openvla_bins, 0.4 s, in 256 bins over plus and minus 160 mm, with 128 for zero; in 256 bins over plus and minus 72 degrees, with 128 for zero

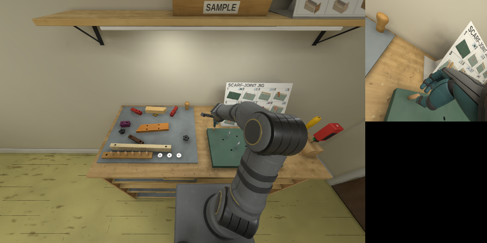R 207 16 767, -3 70 71, 51 -61 61, 16, tips 12 24 104, 19 52 105, 5 54 105. Base. Head 0 49. Camera 1543, 0 -66 -75

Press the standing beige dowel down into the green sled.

131 123 128 115 122 133 52 129 130 128 128 125 129 129 127 128 128 128 128 128 128
